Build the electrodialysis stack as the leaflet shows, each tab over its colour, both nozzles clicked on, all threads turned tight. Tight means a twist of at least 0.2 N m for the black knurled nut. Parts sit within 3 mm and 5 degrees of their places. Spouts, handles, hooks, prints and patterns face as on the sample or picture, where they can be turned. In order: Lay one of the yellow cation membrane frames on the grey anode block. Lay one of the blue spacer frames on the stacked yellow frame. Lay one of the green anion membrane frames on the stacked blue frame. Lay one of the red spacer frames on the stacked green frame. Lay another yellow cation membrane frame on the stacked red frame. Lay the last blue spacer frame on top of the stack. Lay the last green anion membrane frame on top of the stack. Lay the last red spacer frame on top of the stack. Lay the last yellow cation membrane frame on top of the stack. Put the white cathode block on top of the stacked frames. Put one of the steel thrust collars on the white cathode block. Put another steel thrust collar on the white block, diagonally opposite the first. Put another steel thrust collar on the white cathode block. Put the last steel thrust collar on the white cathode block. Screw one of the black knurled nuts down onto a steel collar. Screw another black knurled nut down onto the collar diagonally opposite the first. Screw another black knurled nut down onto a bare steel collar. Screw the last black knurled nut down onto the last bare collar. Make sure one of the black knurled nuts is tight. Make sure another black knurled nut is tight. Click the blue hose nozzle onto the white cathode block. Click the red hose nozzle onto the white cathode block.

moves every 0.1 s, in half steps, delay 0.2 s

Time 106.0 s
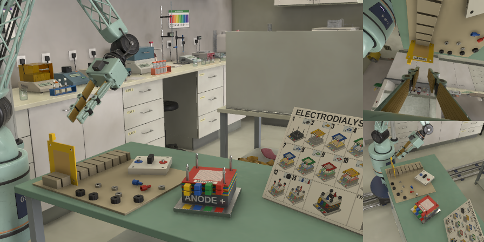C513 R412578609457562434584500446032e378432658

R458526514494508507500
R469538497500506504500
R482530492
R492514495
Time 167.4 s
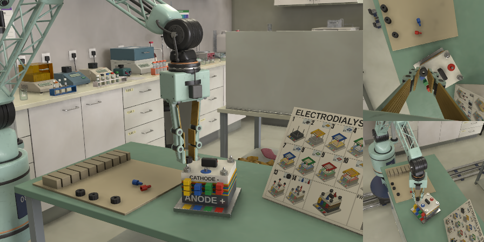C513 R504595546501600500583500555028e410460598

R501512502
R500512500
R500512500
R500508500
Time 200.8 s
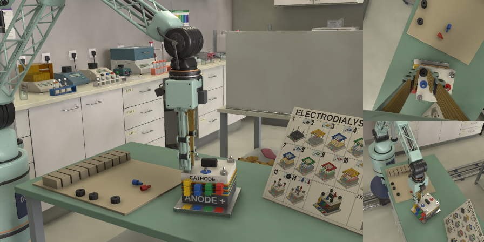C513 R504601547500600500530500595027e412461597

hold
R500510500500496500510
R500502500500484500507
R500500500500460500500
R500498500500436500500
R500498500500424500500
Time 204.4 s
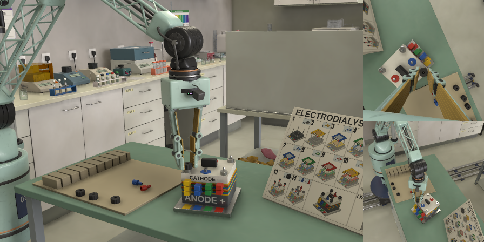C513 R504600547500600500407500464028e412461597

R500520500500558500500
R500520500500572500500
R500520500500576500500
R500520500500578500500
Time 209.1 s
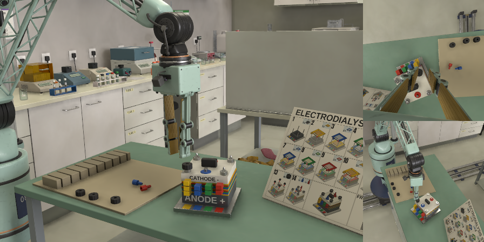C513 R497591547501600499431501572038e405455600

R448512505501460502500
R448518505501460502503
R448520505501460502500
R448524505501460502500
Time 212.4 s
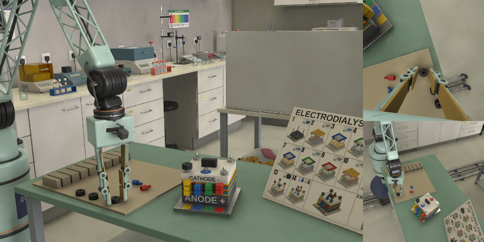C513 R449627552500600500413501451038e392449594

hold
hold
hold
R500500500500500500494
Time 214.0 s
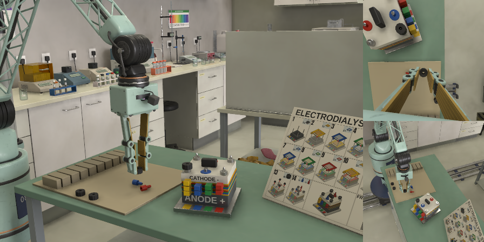C513 R469603555499600500432499427028e391445603

R590452513501460497500
R590464511499460498500
R583478511501460497500
R579486511501462497500
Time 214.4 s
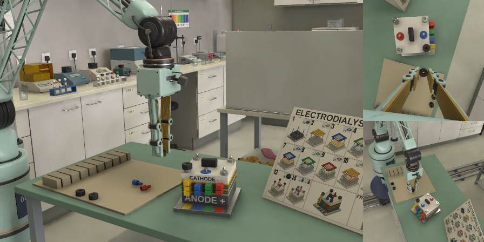C513 R487592557499600500456500410028e397448606

R576494510501462497500
R579498511499460496500
R578500509499460496500
R579502511501460497500
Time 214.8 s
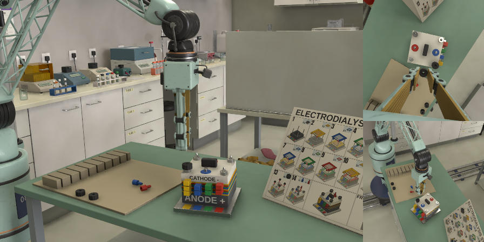C513 R503589560499600500482500402028e407454606

R579502511501462497500
R579504511499462498500
R579502511499462496500
R576502510499462496500
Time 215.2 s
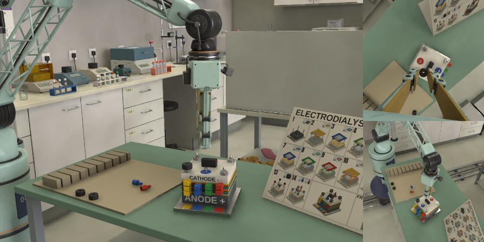C513 R519589562499600500510501401028e417462605

R562502506501464497500
R547506506501468497500
R536522504500480496500
R526534505
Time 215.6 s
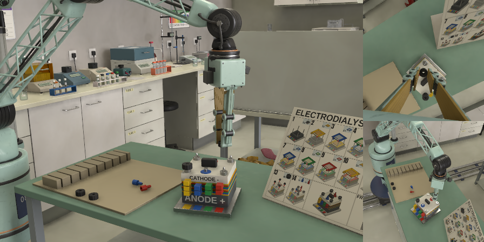C513 R532589564498600500533500406028e428472606

R514530503499500498500
R504514500
R499500498
R499502498
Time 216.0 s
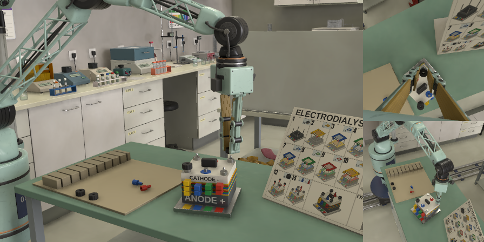C513 R538595565499600500541500409028e432477605

hold
hold
R501506502
R501512502
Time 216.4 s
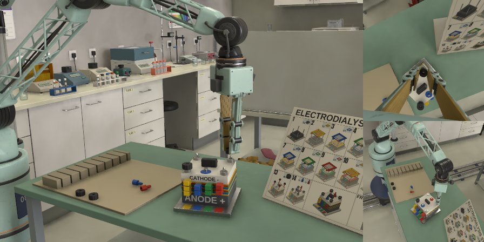C513 R538595565500600500541500409028e432476605

R501514502
R500512500
R500512500
R500514500
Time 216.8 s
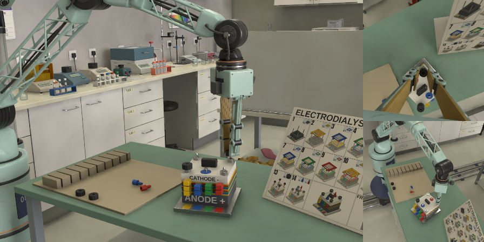C513 R538597565500600500541500409028e433477605

hold
hold
hold
R498502501500506500500
R498502501500514500500
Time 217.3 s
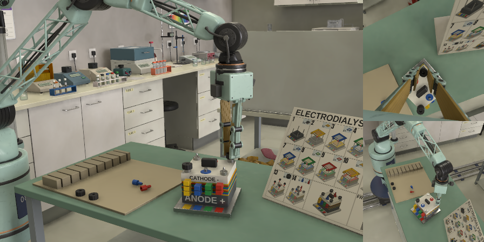C513 R538599565500600500541500409028e433477605

R498502501500538500500
R498502501500564500500
R498502501500578500500
R498502501500580500500
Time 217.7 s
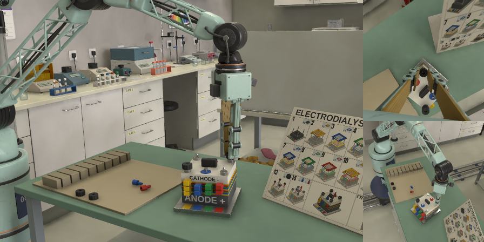C513 R538599565500600500524500403028e433477605

R498502501501578502500
R498502501501578502500
R498502501500580500500
R498502501500580500500
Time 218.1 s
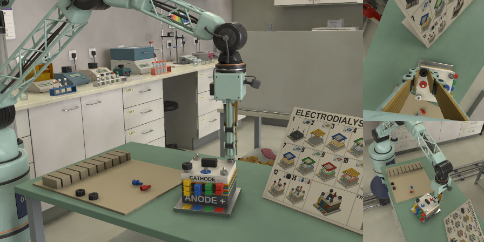C513 R538599565500600500475500403027e433477605

R498502501501580502500
R499502503501580502500
R499502503500580500500
R499502503500580500500
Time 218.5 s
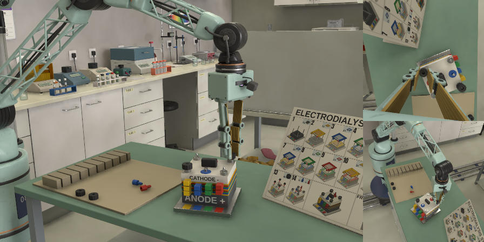C513 R538599565500600500422500437027e433477605

R499502503502580499500
R501502502502580499500
R501502502500580500500
R501502502500580500500
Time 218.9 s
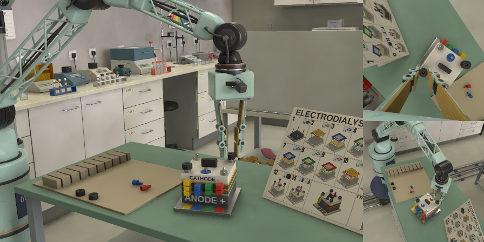C513 R538599565500600500401500490027e433477605

R501502502502580499500
R501502502502580499500
R501502502500580500500
R501502502500578500500
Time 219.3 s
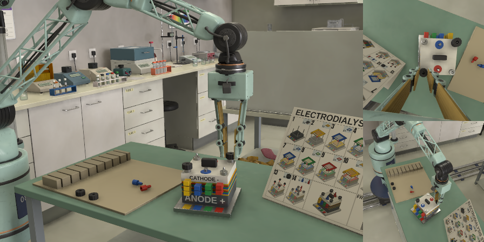C513 R538599565500600500411500545027e433477605

R503502501502578499500
R503502501502580499500
R503502501500580500500
R503502501500580500500
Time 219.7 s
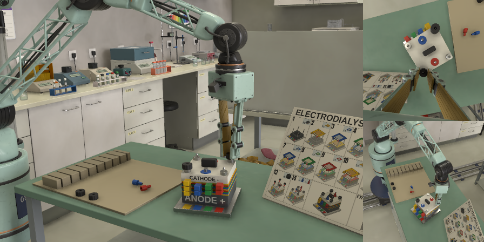C513 R538599565500600500449500586027e433477605

R503502501500578500500
R503502501499574498500
R503502501499548498500
hold
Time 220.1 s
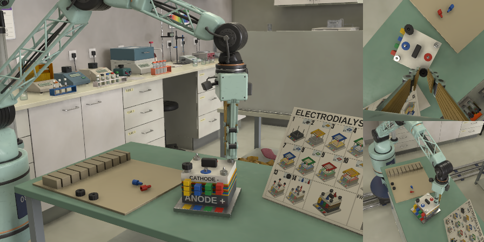C513 R538599565499600500503500600027e433478605

hold
hold
R500500500500500500500
hold
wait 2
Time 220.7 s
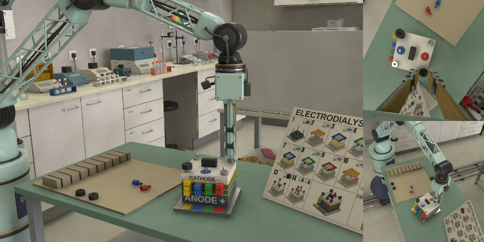C513 R538599565500600500518500598027e433477605

R502500499500494500510
R503500501500484500507
R503500501500458500500
R500502500500434500500
R499500498500420500500
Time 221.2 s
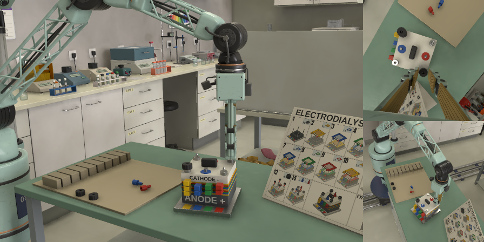C513 R538599565500600500513500599035e433477605

R500500500500418500500
R500500500500418500500
R500500500500420500500
R500500500500420500500
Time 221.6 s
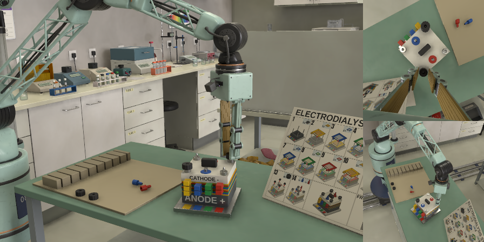C513 R538599565500600500455500589035e433477605

R500500500500418500500
R500500500500418500500
R500500500500420500500
R500500500500420500500
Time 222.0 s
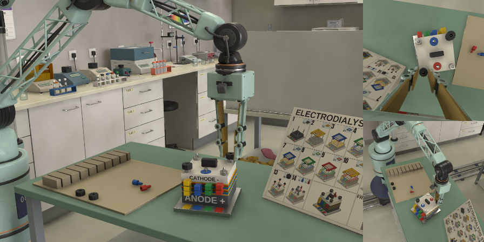C513 R538599565500600500417500556035e433477605

R500500500500420500500
R500500500500420500500
R500500500500418500500
R500500500500418500500
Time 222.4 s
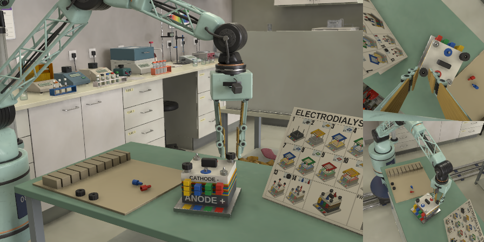C513 R538599565500600500400500494035e433477605

R500500500500418500500
R500500500500420500500
R500500500500420500500
R500502500500420500500
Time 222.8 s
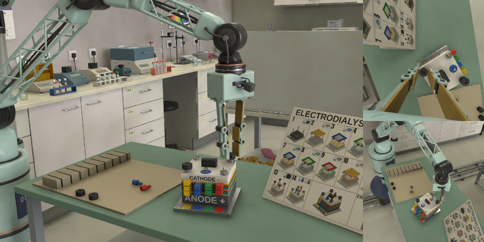C513 R538599565500600500416500445035e433477605

R500500500500418500500
R500500500500418500500
R500500500500420500500
R500500500500420500500
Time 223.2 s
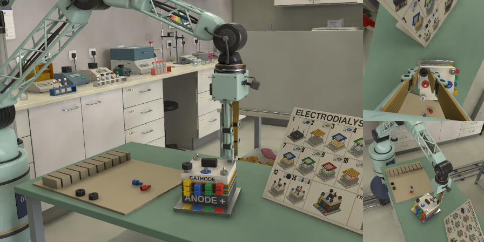C513 R538599565500600500467500405035e433477605

R500500500500420500500
R500500500500418500500
R500500500500418500500
R500500500500420500500
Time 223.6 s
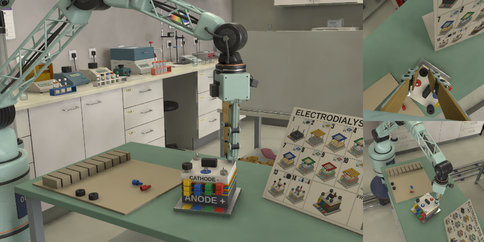C513 R538599565500600500525500403035e433477605

R500500500500420500500
R500500500500420500500
R500500500500418500500
R500500500500418500500
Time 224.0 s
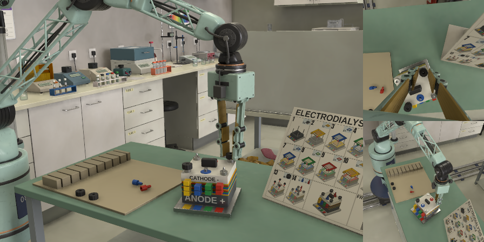C513 R538599565500600500574500433035e433478605

R500500500500420500500
R500500500500420500500
R500500500499418498500
R500500500499418498500
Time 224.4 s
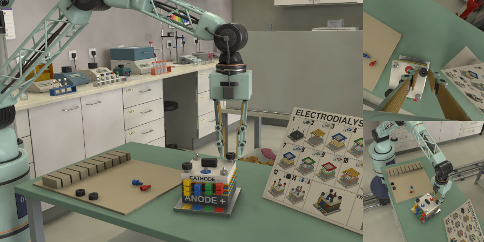C513 R538599565500600500598500478035e433478605

R500500500500420500500
R500500500500420500500
R500500500500420500500
R498500501500418500500
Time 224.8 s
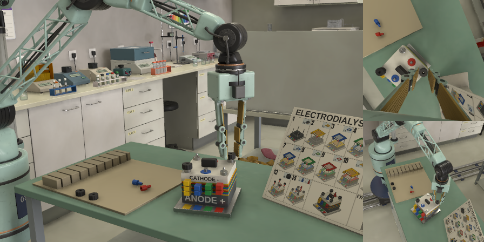C513 R538599565500600500591500542035e433477605

R500500500500424500500
R500500500500452500500
R500498500500482500500
hold
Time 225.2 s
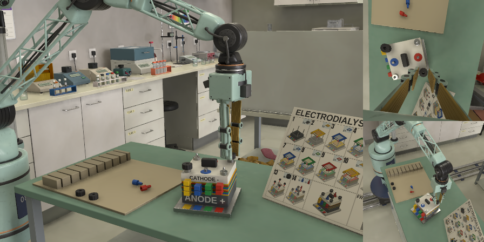C513 R538599565500600500555500583035e433477605

hold
R500500500500506500489
R500502500500514500500
R500502500500540500500
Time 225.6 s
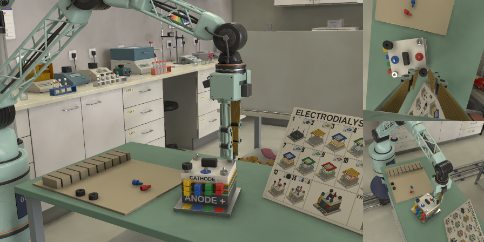C513 R538599565500600500553500585035e433477605

R500500500500566500500
R500500500500578500500
R500500500500582500500
R500500500500582500495
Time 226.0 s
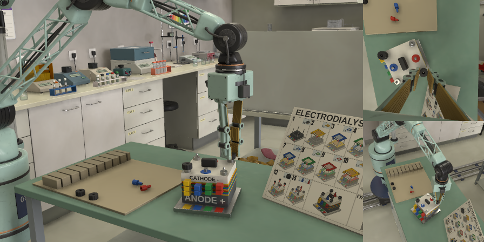C513 R538599565500600500573500568027e433477605

R500500500500580500500
R500500500500580500500
R500500500500582500500
R500500500500582500500
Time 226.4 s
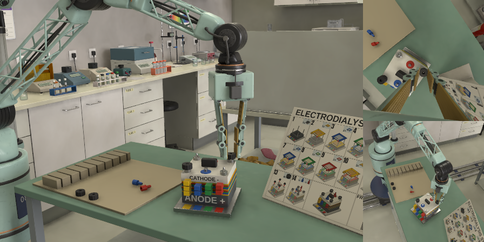C513 R538599565500600500599500517027e433477605

R500500500500580500500
R500500500500580500500
R500500500500582500500
R500500500500582500500
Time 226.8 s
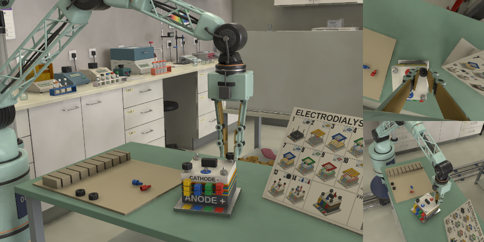C513 R538599565500600500591500459027e433477605

R500500500500580500500
R500500500500580500500
R500500500500582500500
R500500500500582500500
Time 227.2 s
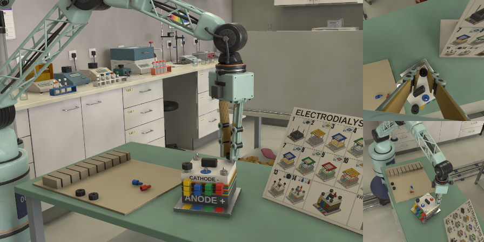C513 R538599565500600500554500416027e433477605

R500500500500582500500
R500500500500580500500
R500500500500580500500
R500500500500582500500
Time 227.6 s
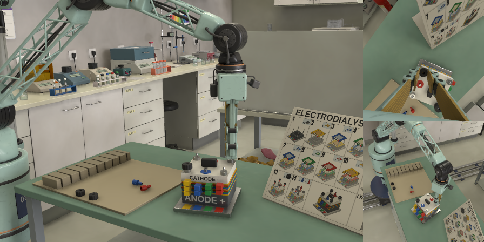C513 R538600565500600500490500400027e433477605

R500500500500582500500
R500500500500582500500
R500500500500580500500
R500500500500580500500
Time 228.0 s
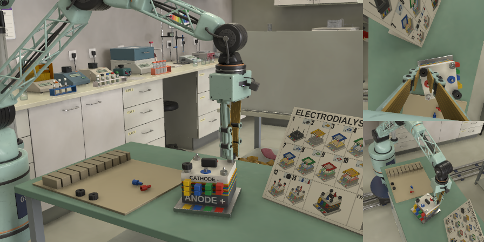C513 R538600565500600500437500422027e433478605

R501500502500582500500
R501500502500582500500
R501500502500580500500
R500500500500580500500
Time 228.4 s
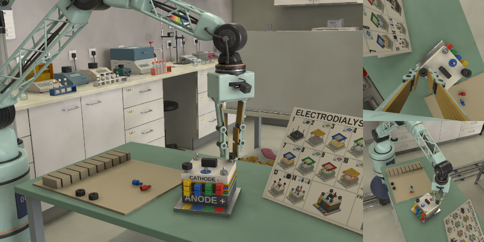C513 R538600565500600500407500464027e433477605

R500500500500580500500
R500500500500582500500
R501500502500582500500
R501500502500582500500
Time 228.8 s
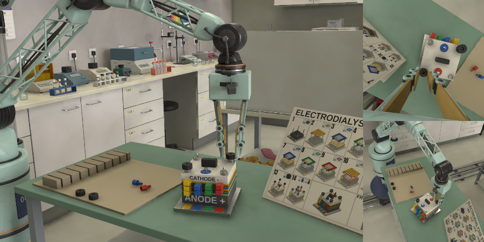C513 R538600565500600500404500528027e433477605

R501500502500580500500
R500500500500580500500
R500500500500582500500
R500500500500582500500
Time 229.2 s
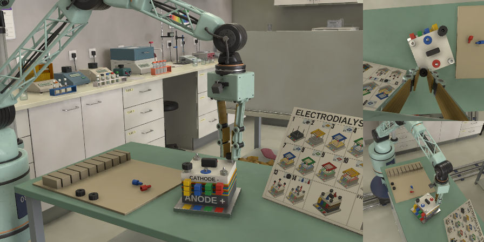C513 R538600565500600500435500576027e433477605

R501500502502582499500
R501500502502580499500
R500500500500576500500
R500500500500548500500
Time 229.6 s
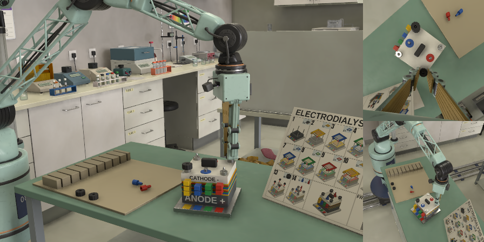C513 R538600565500600500489500599027e433477605

R500500500500518500500
hold
hold
R500500500500494500510
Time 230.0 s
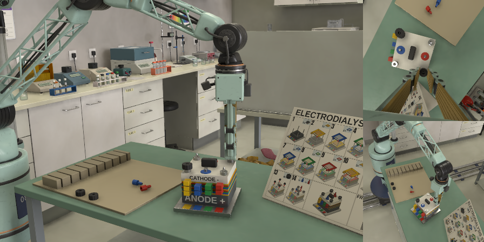C513 R538600565500600500517500598027e433477605

R500500500500484500508
R500500500500460500500
R500500500500434500500
R500500500500420500500
R500500500500418500500
